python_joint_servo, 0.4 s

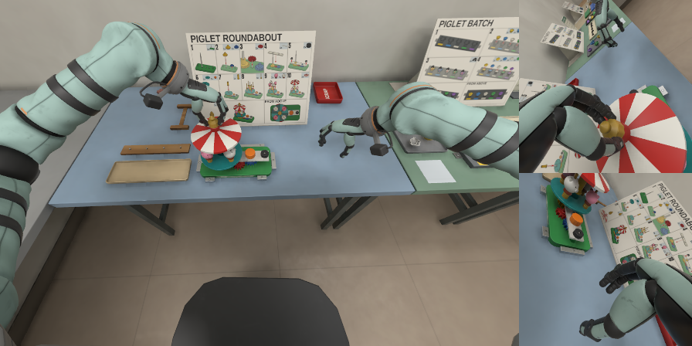R joints 61 73 -48 114 96 -65 27, 513 -196 122, 0 0 -100, 70 71 0, 51, tips 13 8 105, 20 71 105, 5 71 106. L joints 72 56 -42 97 117 -86 8, 544 130 187, -1 1 -100, -36 93 1, 20, tips 12 -22 104, 20 -55 105, 5 -56 105. Torso joints 192. Base. Head 1 46. Camera 170 2 518, 54 1 -84, 2 -100 0
right.servo_j([1.061, 1.268, -0.833, 1.987, 1.678, -1.134, 0.463])
right.gripper.move(0.051)
right.move_thumb(0.013, 0.008, 0.105)
right.move_index(0.020, 0.071, 0.105)
right.move_middle(0.005, 0.071, 0.106)
left.servo_j([1.262, 0.980, -0.729, 1.696, 2.044, -1.508, 0.134])
left.gripper.move(0.020)
left.move_thumb(0.012, -0.022, 0.104)
left.move_index(0.020, -0.055, 0.105)
left.move_middle(0.005, -0.056, 0.105)
torso.move(0.192)
base.move(0.000, 0.000, 0.000)
head.move(0.017, 0.803)

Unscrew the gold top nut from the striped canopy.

right.servo_j([1.063, 1.269, -0.832, 1.987, 1.679, -1.135, 0.464])
right.gripper.move(0.050)
right.move_thumb(0.012, 0.008, 0.105)
right.move_index(0.020, 0.070, 0.105)
left.servo_j([1.383, 1.053, -0.936, 1.982, 1.543, -1.599, 1.392])
left.gripper.move(0.005)
left.move_thumb(0.014, -0.035, 0.101)
left.move_index(0.019, -0.048, 0.103)
left.move_middle(0.005, -0.049, 0.103)
